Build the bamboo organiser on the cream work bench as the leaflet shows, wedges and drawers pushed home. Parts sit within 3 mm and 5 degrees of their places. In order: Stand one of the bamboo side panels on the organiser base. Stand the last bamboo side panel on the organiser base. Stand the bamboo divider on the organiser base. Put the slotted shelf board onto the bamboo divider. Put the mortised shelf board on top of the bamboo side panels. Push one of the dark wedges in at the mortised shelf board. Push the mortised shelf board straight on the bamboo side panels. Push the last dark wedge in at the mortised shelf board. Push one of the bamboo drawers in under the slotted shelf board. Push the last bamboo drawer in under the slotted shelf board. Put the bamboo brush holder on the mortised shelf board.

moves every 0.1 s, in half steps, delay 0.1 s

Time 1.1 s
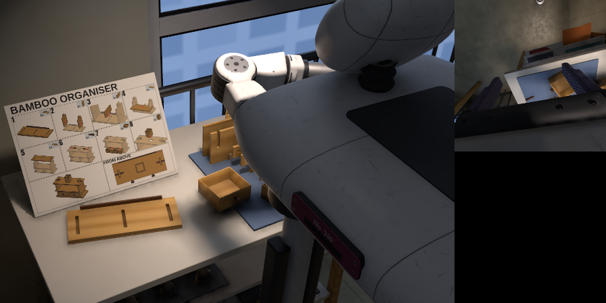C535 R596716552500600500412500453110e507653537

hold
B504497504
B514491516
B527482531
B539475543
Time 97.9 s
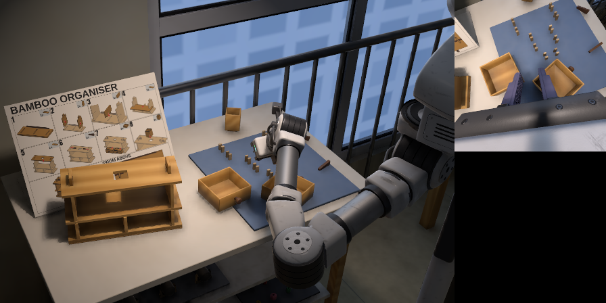C535 R536731579488579560597496524030e534694452

R552508540484532508500
R552508540483532506500
R550508541485534506500
R550508541485534506500
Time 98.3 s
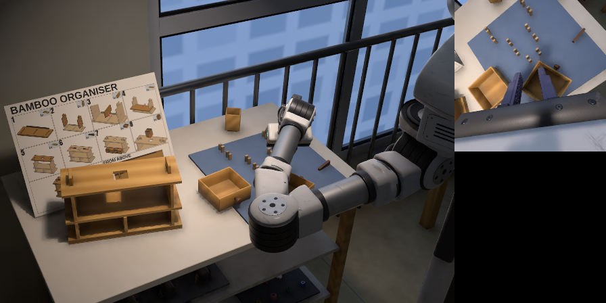C535 R546732587497585553600503502030e524688468

R551510538487534505500
R551512538489534504500
R549514539488534502500
R549516539488534502500
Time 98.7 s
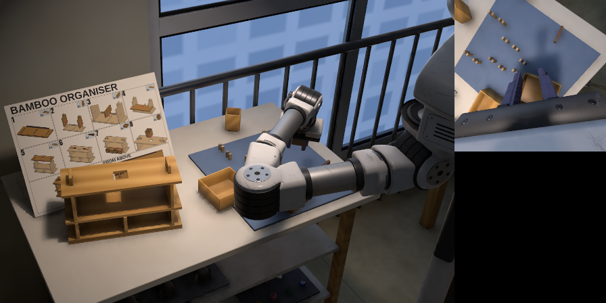C535 R557735595506589544597505476030e518684485

R549518539488536502500
R549520539490536502500
R546522538492536501500
R546526536494536500500
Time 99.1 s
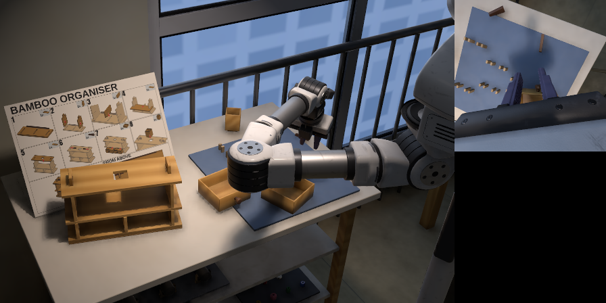C535 R568739603515593534587504451030e516683503

R544530537493536498500
R544536537493534498500
R541546536496528500500
R538554533497518499500
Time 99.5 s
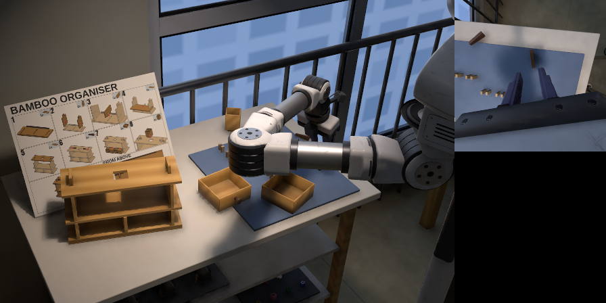C535 R578747611523594525572501431030e517686519

R526548524499510498500
R516534515
R507516508
R503504503
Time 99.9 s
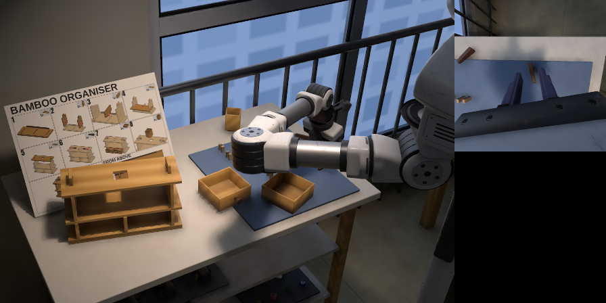C535 R582755615525594523569500427030e519691525

hold
hold
R503514503
R506526504
R509536507
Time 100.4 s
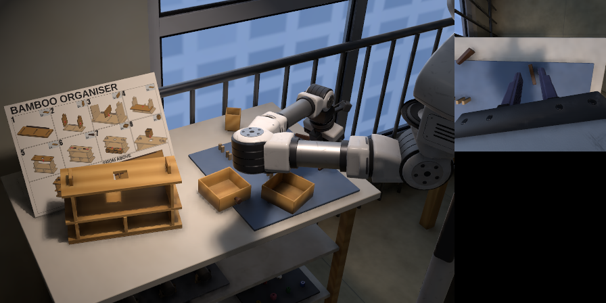C535 R583758615525594523569500427030e519692526

R508538510
R507534508
R507526508
R506514504
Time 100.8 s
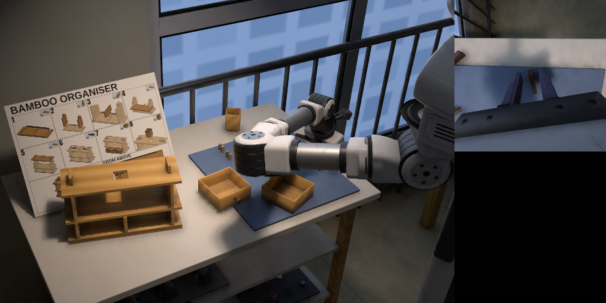C535 R584764617525594523569500427030e521696528

hold
R499500498
R497500499500500500470
hold
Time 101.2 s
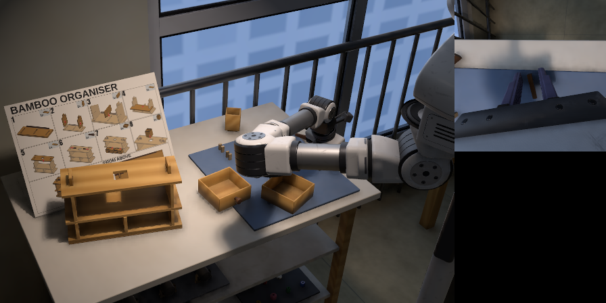C535 R585766617525594523569500427030e521696528

hold
hold
hold
hold
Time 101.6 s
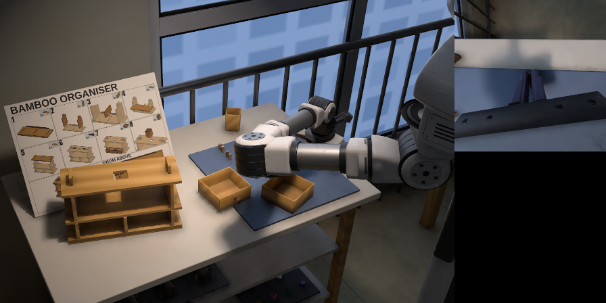C535 R585766617525594523569500428007e521696528

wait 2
R497482499498496501500
R490464495496490500500
R476452488494480500500
R461446481489470500500
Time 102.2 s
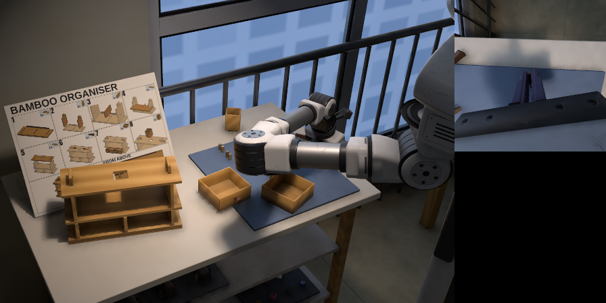C535 R582759616523595523575498434007e520692527

R449448472487466501500
R444454470487464501500
R441458469487464501500
R439460470489464500500
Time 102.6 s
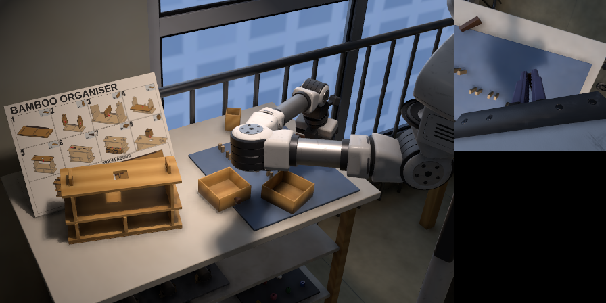C535 R572750611518596520588493453007e517684519

R437460468490464502500
R436462466490464502500
R437464468490464502500
R437466468490464502500
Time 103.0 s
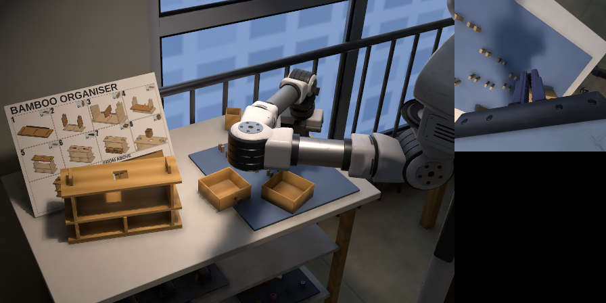C535 R558741604512598517597492479007e516677509

R434466467493464503500
R434468467493464505500e502474459
R434468467493462505500e503476463
R434468467493462503500e504474466
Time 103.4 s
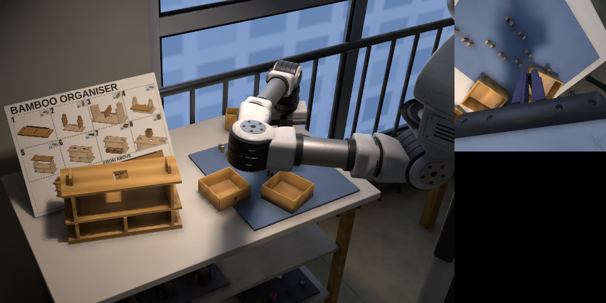C535 R542733596505599513599494511007e516671501

R433470465493464503500e505476468
R433470465495464504500
R432470466496462506500
R433472465496462506500
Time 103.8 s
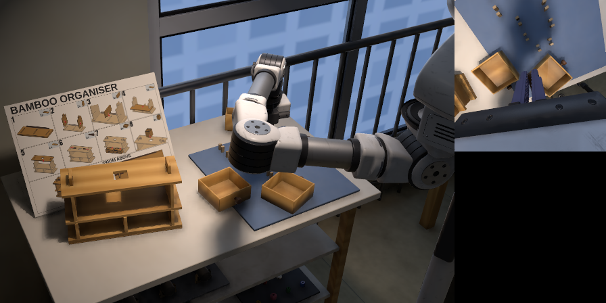C535 R527726589499600510592498538007e518666493

R433474465496464506500
R433474465498464505500
R432476466498462505500
R432476466498462507500
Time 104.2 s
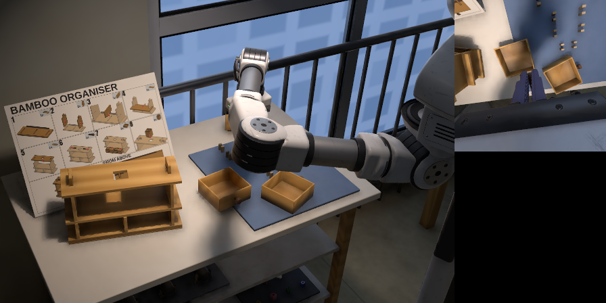C535 R514721583493600507580501560007e519661487

R431478464498464507500
R431478464498464507500
R431480464499464509500
R431482464501464508500
